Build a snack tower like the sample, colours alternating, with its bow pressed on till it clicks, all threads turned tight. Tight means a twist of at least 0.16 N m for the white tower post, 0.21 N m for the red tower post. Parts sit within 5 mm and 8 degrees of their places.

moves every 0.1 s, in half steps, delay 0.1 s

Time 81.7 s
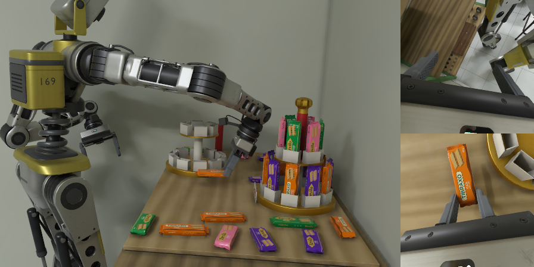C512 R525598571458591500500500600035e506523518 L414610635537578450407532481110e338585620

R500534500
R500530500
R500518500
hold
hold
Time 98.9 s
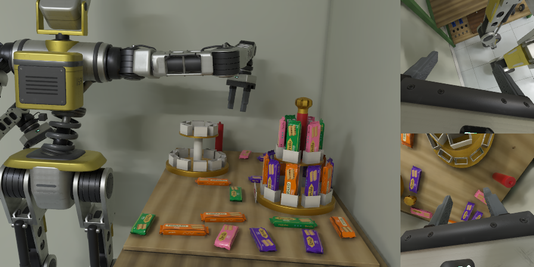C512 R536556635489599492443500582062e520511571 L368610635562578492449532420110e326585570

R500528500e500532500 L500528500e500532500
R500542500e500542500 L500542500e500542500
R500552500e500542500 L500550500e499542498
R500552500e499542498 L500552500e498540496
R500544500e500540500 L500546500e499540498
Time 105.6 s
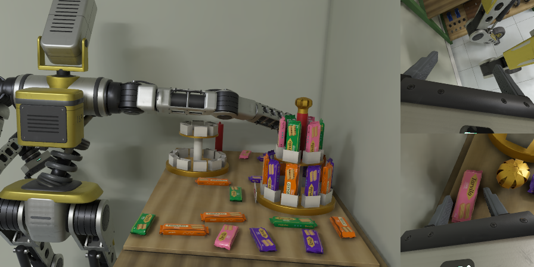C512 R598604594532571437411500455062e523546591 L368637635562578492449532420110e326613570

R500500500500500500497
hold
R500500500500500500497
hold
R500500500500500500497
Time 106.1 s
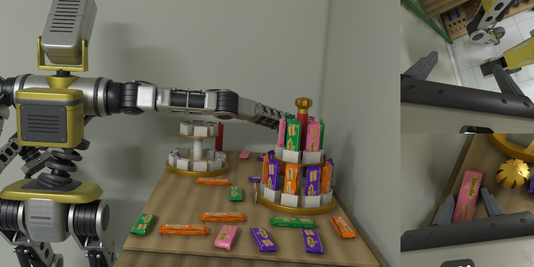C512 R598604594532571437411500455053e523546591 L368637635562578492449532420110e326613570

hold
R500500500500500500497
hold
R500502500500500500497
hold
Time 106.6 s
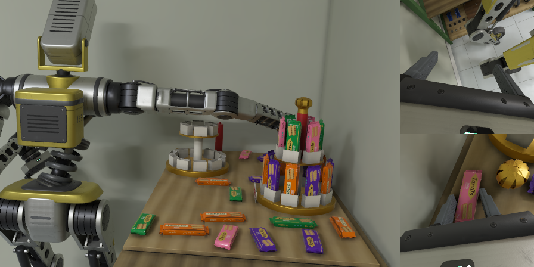C512 R598604594532571437411501455047e523546591 L368637635562578492449532420110e326613570

R500502500500500500497
hold
R500500500500500500497
hold
R500500500500500500497
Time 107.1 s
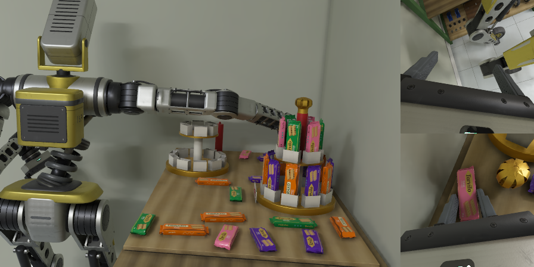C512 R598604594532571437411501455039e523546591 L368637635562578492449532420110e326613570

hold
R500500500500500500497
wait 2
R500496500
R501482502
R500468500501496502500
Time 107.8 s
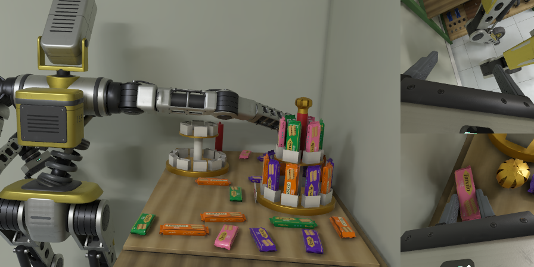C512 R598604594532571437411501455035e523546591 L368637635562578492449532420110e326613570

R497456499504482503500
R495450503508464503500
R489462510510450502500e485480399
R484480517510440502500
R478490524508436503500
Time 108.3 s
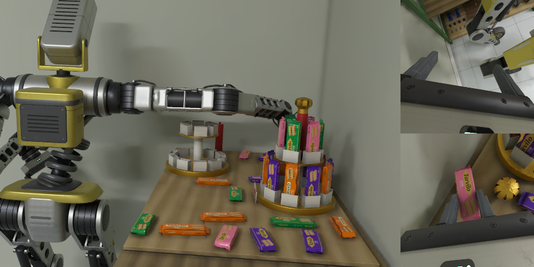C512 R597593595545574450424502435035e521541574 L368637635562578492449532420110e326613570

R474488530505434502500
R469486537502432499500
R465484539501432497500
R461484539499432498500e465498441
R455486537498434496500
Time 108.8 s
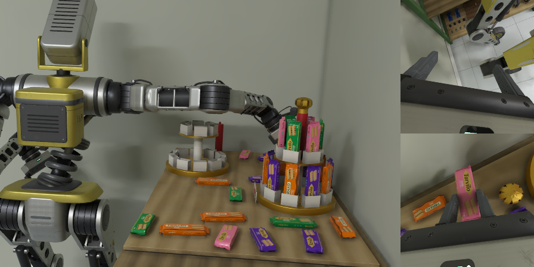C512 R590590604564576489478505403035e512536553 L368637635562578492449532420110e326613569

R450492535497434495500
R446500526497434493500
R445518515498438492500
R447536505499446494500
R464542499500466496500
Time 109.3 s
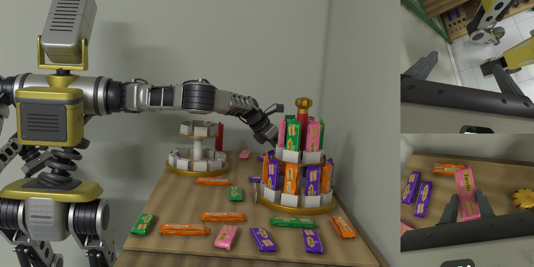C512 R576589612564572528539501408035e501535538 L368637635562578492449532420110e326612569

R486538498499486498500
R497524499
R500508500500500500500
hold
hold
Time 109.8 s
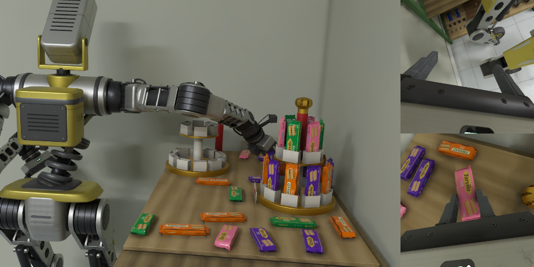C512 R571597612560571538553500415035e498536535 L368637635562578492449532420110e326612569

R496514495
R492528493
R493534494
R495532498
R498520501
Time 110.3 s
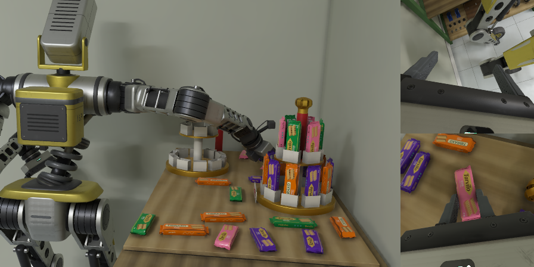C512 R569603610560571537553500415035e497539534 L368637635562578492449532420110e326612569

hold
hold
hold
R500500500500500500511
hold
hold
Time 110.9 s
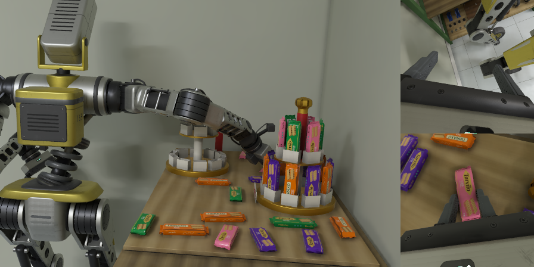C512 R569604611560571537553500415046e497541534 L368637635562578492449532420110e326612569

hold
R500490500
R500476500
R502456508
R506438526498502501500e510478513
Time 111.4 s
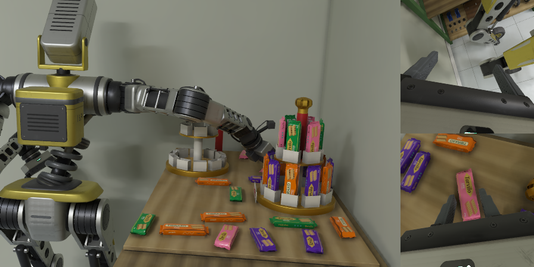C512 R569601611560571537553500415046e497539534 L368637635562578492449532420110e326612569

R503442558495504503500
R498464589494508505500
R487486608496510506500
R472502613497508508500
R459512606497508508500
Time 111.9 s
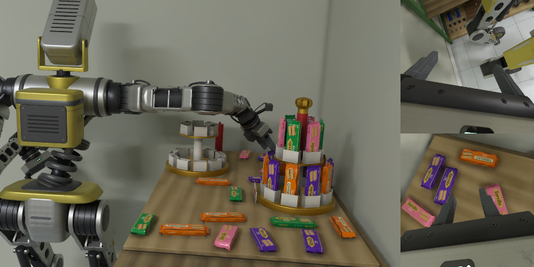C512 R568591632559575531548499412046e508536546 L369637635562578492449532420110e326613570

R452522594498510510500
R454524575500508509500
R466518549501504506500
R481510525500502504500
R493504508
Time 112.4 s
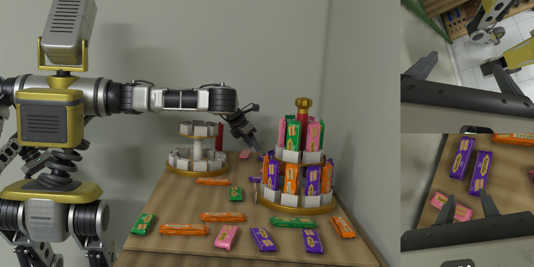C512 R557595652555579527542501409046e519539566 L368637635562578492449532420110e326613570

hold
hold
R500498500 L500496500
R500486500e500492500 L500486500e500484500
R500470500e500474500 L500472500e499466498
R500458500e500460500 L500460500e500458500
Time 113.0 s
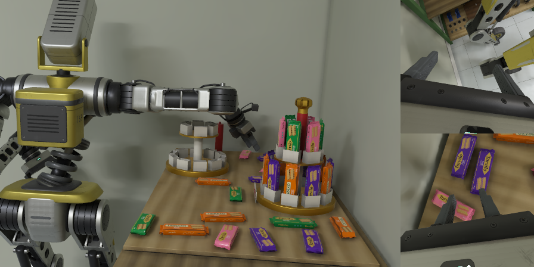C512 R557594653554580526542501409046e519539567 L369636635562578492449532420110e326612570

R500452500e499458498 L500450500e499460503
R500452500e499458498 L500450500e500460504
R500458500e500460500 L500458500e500460500
R500458500e500460500 L500458500e500460500
R500460500e500460500 L500460500e500460500
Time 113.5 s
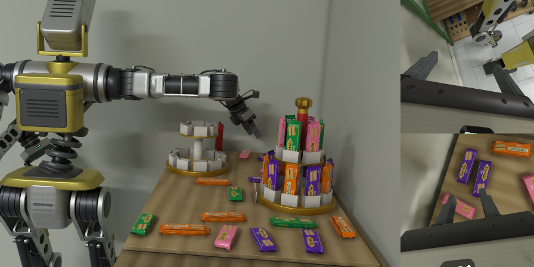C512 R557582653554580526542501409046e519528567 L368623635562578492449532420110e326601570

R500460500e500460500 L500460500e500460500
R500462500e500460500 L500462500e500460500
R500462500e500460500 L500462500e500460500
R500466500e500460500 L500466500e501460497
R500474500e501462502 L500474500e500458496
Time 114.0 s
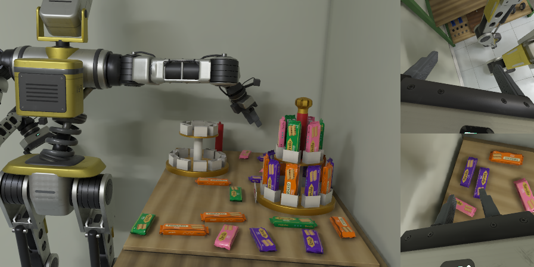C512 R557571653554580526542501409046e519517567 L368612635562578492449532420110e326590570

R500488500e501478502 L500488500
hold
hold
hold
hold
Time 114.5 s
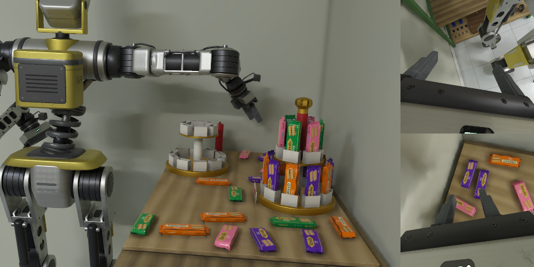C512 R557568653554580526542501409046e519512568 L368609635562578492449532420110e326584569

B500500499
B500500491
B500500475
R501500497 B500500458
B500500446
R501500497 L502500499 B500500440
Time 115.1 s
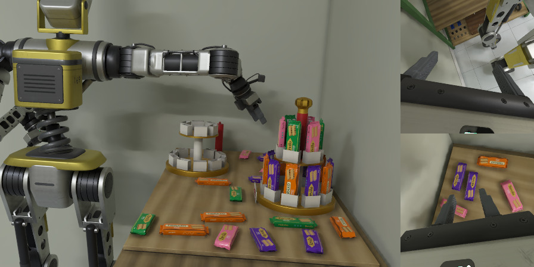C512 R561567641556580522535501406046e518512558 L372609636561578488444532424110e326584574

B500500441
R500500500500502500500 B500500449
B500500462
R499500503500500500500 B500500480
hold
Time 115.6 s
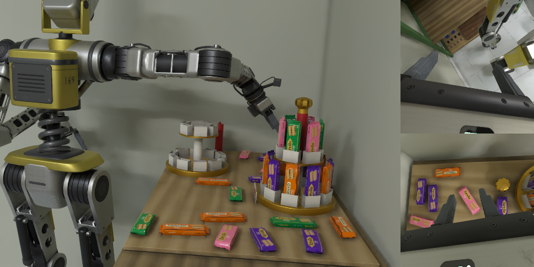C512 R570568605560580510515502401046e511512534 L384609639558578476430532437110e326584588

R499500503 L498500501
hold
hold
hold
R500510518501502502500
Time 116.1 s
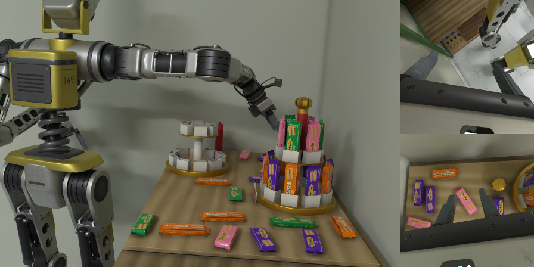C512 R570568604560580510515502401046e510512533 L384609639558578475429532437110e326584588

R498522538499504503500
R499540569498506505500
R498556594497506508500
R496564608498508510500
R498564612500510509500
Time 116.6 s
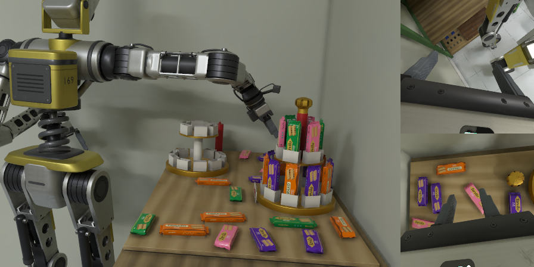C512 R570576618557582507511501401046e518515547 L384609639557578475429532437110e326584588

R497562610499510507500
R495558602499508507500
R497544577498506505500
R499526549499504503500
R500510522
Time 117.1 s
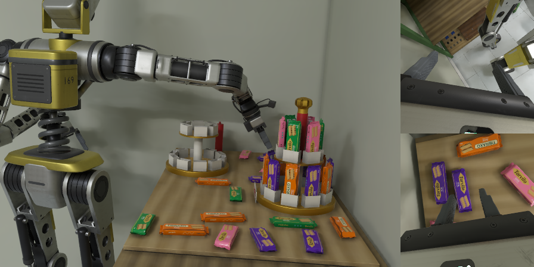C512 R569592646551586501502500400046e523523579 L384609639557578475429532437110e326584588

R499502507
hold
hold
R502512499e500498504
R502524499501500502500e499500507
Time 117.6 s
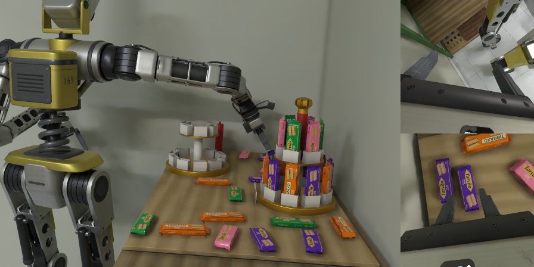C512 R569594649550586501502500400046e522525582 L384609639557578475429532437110e326584588

R500536500
R499542498
R498538501
R500530500
R500516500
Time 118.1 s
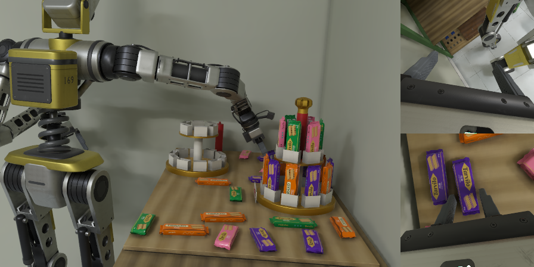C512 R569603649550587501502500400046e522527585 L384609639557578475429532437110e326584588

hold
hold
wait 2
R500500500500500500497
R500500500500500500496
hold
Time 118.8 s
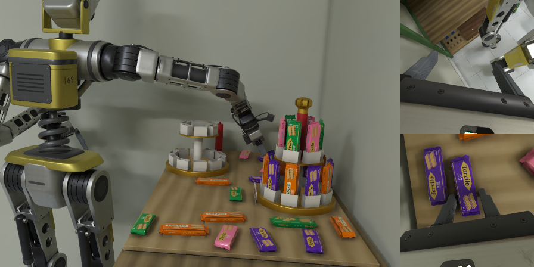C512 R569605649550587501502500400042e521528586 L384609639557578475429532437110e326584588

R500500500500500500497
hold
R500500500500500500497
hold
R500500500500500500497
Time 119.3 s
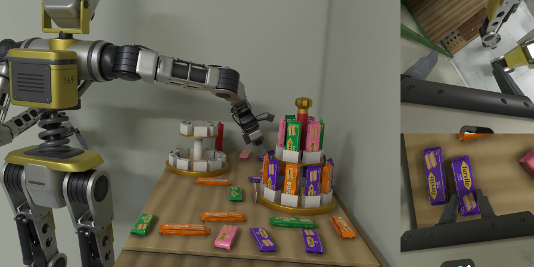C512 R569605649550587501502500400036e521528586 L384609639557578475429532437110e326584588

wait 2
R500490500
R500476500
R493456494501500506500
R481440483502502519500
R469440468505504533500
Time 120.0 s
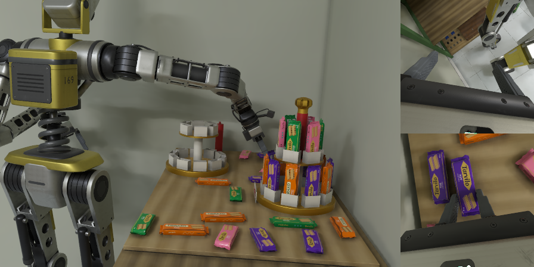C512 R569600649548588501502500400035e522526583 L384609639557578475429532437110e326584588

R458454458506504546500
R451466452508506554500
R446470452509508556500
R445470453506508555500
R444470451506506555500
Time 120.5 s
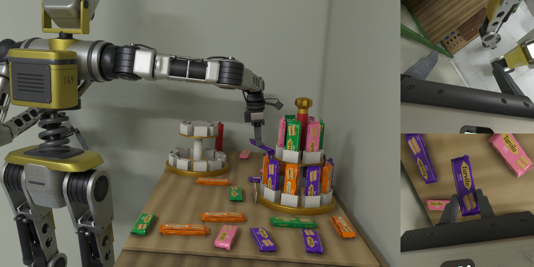C512 R557587637509599506495506400035e523520569 L384609639557578475429532437110e326584588

R445470449507506557500
R445468449505508557500
R444466451504508556500
R444464451504506556500
R446462451504506556500
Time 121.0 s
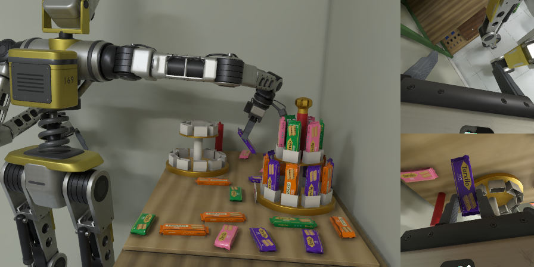C512 R542578624459590513485507401035e522517560 L384609639557578475429532437110e326584588

R444462451504504556500
R447466454503502554500
R451480457502502550500
R462500467501502539500
R478520482501500521500
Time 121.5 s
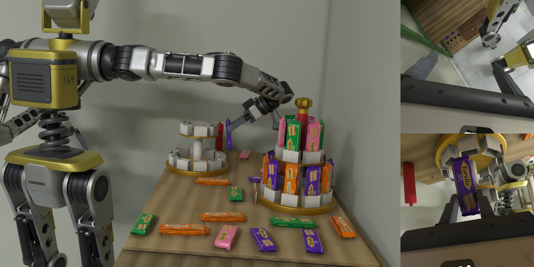C512 R527569611421559518479502402035e520516554 L384609639557578475429532437110e326584588

R490524494502500508500
R497512499499500503500
hold
R500500500
hold
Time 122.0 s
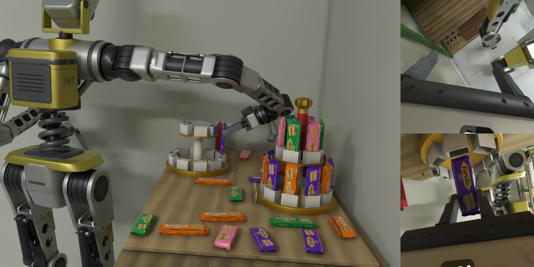C512 R524573609415550518478500402035e521517555 L384609639557578475429532437110e326584588

R500506500
R500518500
R500528500503500501500
R500534500
R502536499500500500500
R500532500
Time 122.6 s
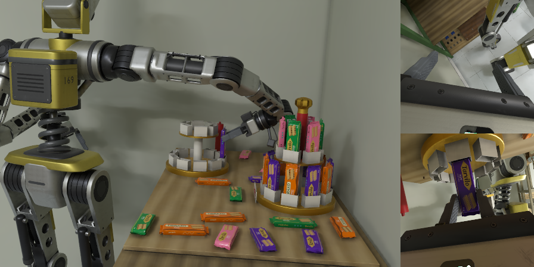C512 R524578609415550519479501402035e521519557 L384609639557578475429532437110e326584588

R500522500
hold
hold
hold
R500500500500500500507
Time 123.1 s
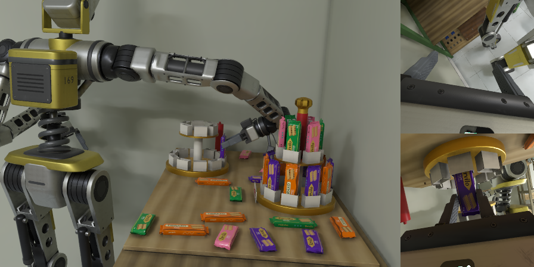C512 R524583609415550519479500402035e521521559 L384609639557578475429532437110e326584588

hold
hold
hold
R500490500
R500474500
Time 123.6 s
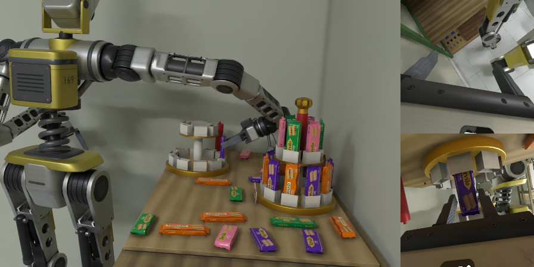C512 R524583609415550519479500402042e521521559 L384609639557578475429532437110e326584588

R508466498495498494500
R524466495486492480500
R539484499480488467500
R552512506478488457500
R560532518480488452500
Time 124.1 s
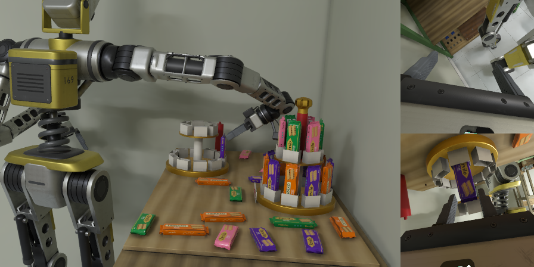C512 R529576608422562510483494402042e521518557 L384609639557578475429532437110e326584588

R564538527482488449500
R565536540484490448500e506502541
R566532551489492448500
R569528560493492448500
R567528568496492449500
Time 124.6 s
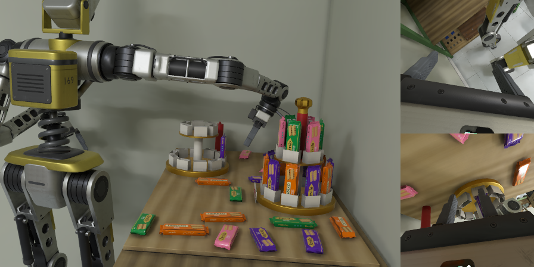C512 R546585617459591491487485402042e523520568 L384609639557578475429532437110e326584588

R564524578500492449500
R560522584503492450500
R554520591504492452500
R551516598505492451500
R545512600509490454500
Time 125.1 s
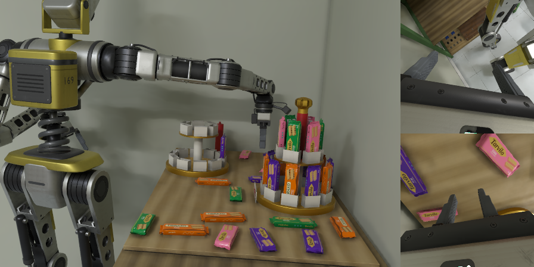C512 R563591639505599489488490401042e522522585 L384609639557578475429532437110e326584588

R536510600509490458500
R524508584508494465500
R515506559506496475500
R508504531504496485500
R502504513
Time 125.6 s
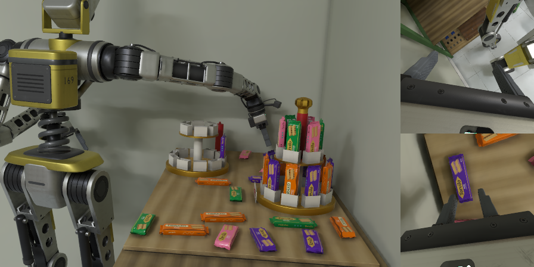C512 R572593662540592497493500400042e517525602 L384609639557578475429532437110e326584588

hold
hold
hold
R499512498
R499524498
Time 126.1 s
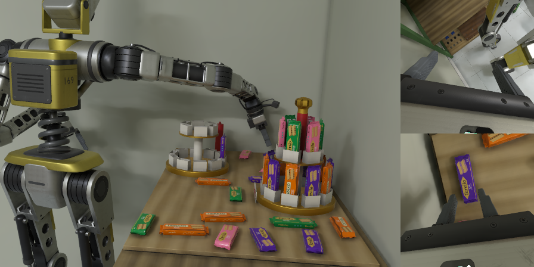C512 R573594663542591498494501400042e517526603 L384609639557578475429532437110e326584588

R500538500
R500542500
R499538498
R500528500
R500516500
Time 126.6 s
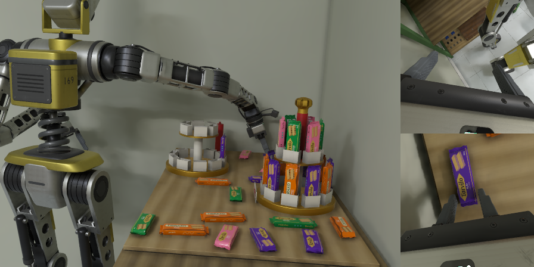C512 R572604663542591498494500400042e515530605 L384609639557578475429532437110e326584588

hold
hold
R500500500498500501497
R500500500498500501496
hold
R500500500500502500497
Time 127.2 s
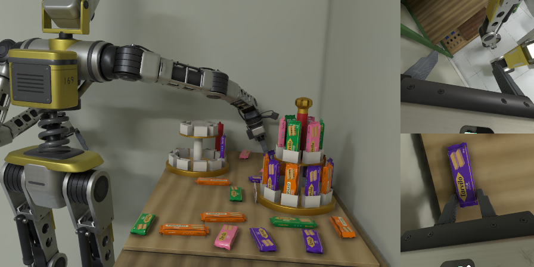C512 R572605663542591497494500400038e514532606 L384609639557578475429532437110e326584588

hold
R500500500500500500497
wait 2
R500498500
R500484500
R498466496500502500500e512474488
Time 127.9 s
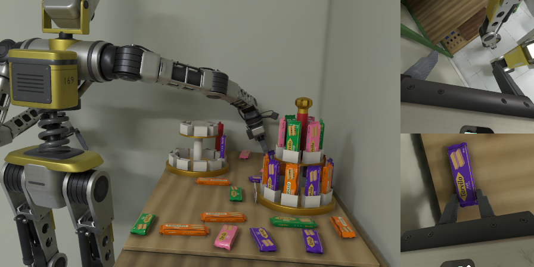C512 R572605663542591497493500400035e514531606 L384609639557578475429532437110e326584588

R491450482502518504500
R481444465502536508500
R472458449502552508500
R461478441500566509500
R456490439499572507500
